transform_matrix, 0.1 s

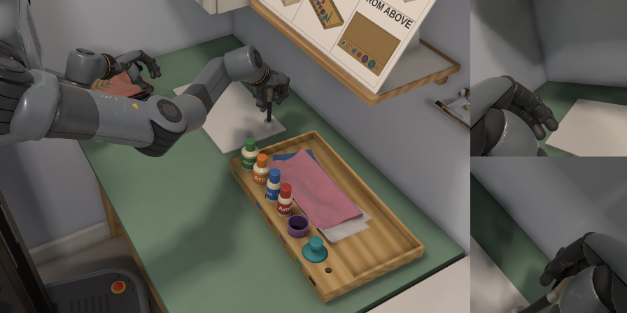R 653 153 98, 4 3 -100, 87 49 5, 33, tips 17 22 124, 26 72 125, 6 72 125, -13 40 66. L 361 289 136, 54 -4 -84, -46 -85 -26, 30, tips 17 -23 124, 26 -70 125, 6 -71 124, -13 -40 67. Camera 261 -930 991, 19 70 -69, 96 -27 -1
right matrix: -0.489 0.871 0.045 0.653 0.872 0.488 0.027 0.153 0.002 0.052 -0.999 0.098; gripper: 0.033; thumb: 0.017 0.022 0.124; index: 0.026 0.072 0.125; middle: 0.006 0.072 0.125; ring: -0.013 0.040 0.066
left matrix: 0.703 -0.460 0.543 0.361 -0.528 -0.848 -0.036 0.289 0.477 -0.262 -0.839 0.136; gripper: 0.030; thumb: 0.017 -0.023 0.124; index: 0.026 -0.070 0.125; middle: 0.006 -0.071 0.124; ring: -0.013 -0.040 0.067

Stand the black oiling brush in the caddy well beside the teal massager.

right gripper: 0.024; thumb: 0.017 0.027 0.124; index: 0.026 0.067 0.125; middle: 0.006 0.066 0.125
left matrix: 0.703 -0.460 0.543 0.361 -0.529 -0.848 -0.035 0.289 0.477 -0.262 -0.839 0.136; gripper: 0.031; thumb: 0.017 -0.023 0.123; middle: 0.006 -0.071 0.125
